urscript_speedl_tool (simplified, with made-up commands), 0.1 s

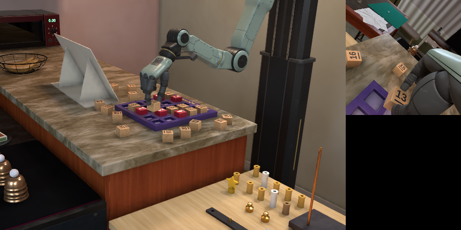R -53 486 1534, -7 100 -7, -67 -10 -74, 17, tips 19 32 148, 20 83 150, 8 53 78, -14 50 69. Base. Camera 585, 1 33 94, 100 -4 0

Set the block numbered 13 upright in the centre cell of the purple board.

speedl(in_tool([-0.125, -0.228, -0.023, -0.03, -0.04, 0.34]), a=5)
rq_move(250)
set_thumb([0.000, 0.000, 0.000])
set_index([0.000, 0.000, 0.000])
set_middle([0.000, 0.000, 0.000])
set_ring([0.000, 0.000, 0.000])
set_base([0.000, 0.000, 0.00])
